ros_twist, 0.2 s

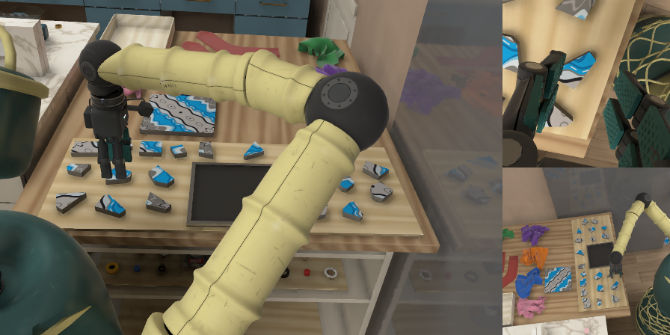R 423 229 977, 0 -1 -100, -77 -64 1, 50. Base. Camera -63 -492 1615, 64 47 -60, 63 -77 6

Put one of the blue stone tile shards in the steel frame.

twist: {linear: {x: 0.128, y: -0.076, z: -0.187}, angular: {x: -0.02, y: -0.03, z: -1.29}}
gripper: {position: 0.050}
cmd_vel: {linear: {x: 0.000, y: 0.000}, angular: {z: 0.00}}
